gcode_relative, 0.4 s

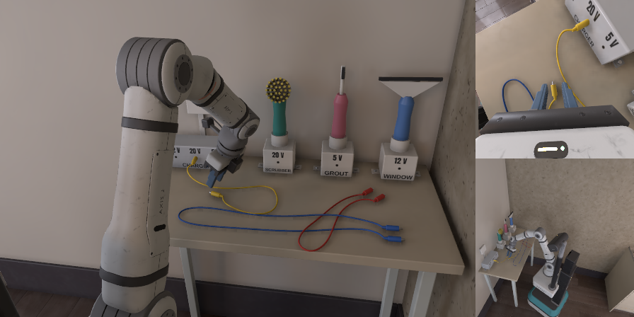R 526 190 52, 1 45 -89, 100 -2 0, 28. Base. Camera -194 -415 648, 70 51 -49, 56 -83 -6

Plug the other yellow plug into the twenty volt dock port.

G91 G1 X-3.4 Y-9.4 Z-3.8 A0.1 B0.1 C2.3 S27.6
